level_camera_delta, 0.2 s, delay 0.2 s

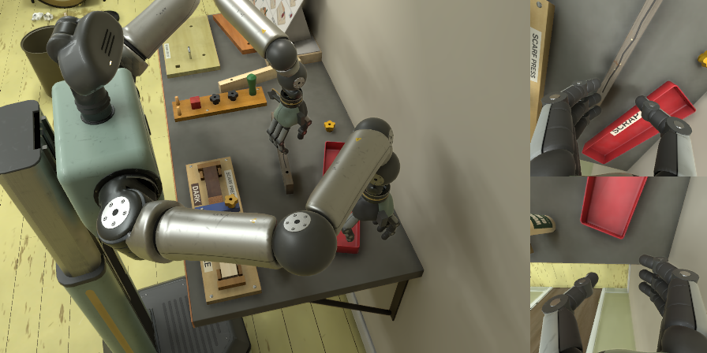R 193 972 650, -1 100 1, 95 1 30, 60, tips 0 -39 145, 23 38 147, 0 38 147, -23 38 147. L 28 1010 999, -2 100 1, 84 1 54, 50, tips 0 34 145, 23 -33 147, 0 -33 147, -23 -33 147. Base. Camera 1132, -4 76 65, 100 5 0

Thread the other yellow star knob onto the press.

R500500500500500500501t500499500m500500500r500500500 L573507587501419499501t500501500i500500500m500500500r500500500 B500500500
